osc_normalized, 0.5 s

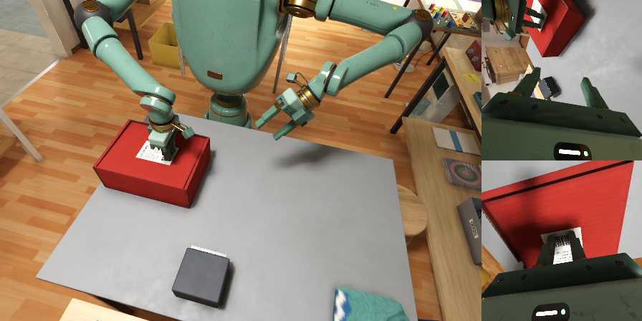R 479 -10 126, 1 0 -100, 99 13 1, 27. L 375 270 249, 43 -56 -71, -42 57 -71, 79. Base. Camera 917 349 784, -60 -17 -79, -35 94 6

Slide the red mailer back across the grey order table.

[-0.073, -0.051, 0.169, 0.093, -0.081, -0.414, 0.08, 0.000, 0.000, 0.000, 0.000, 0.000, 0.000, -0.43, 0.000, 0.000, 0.000]
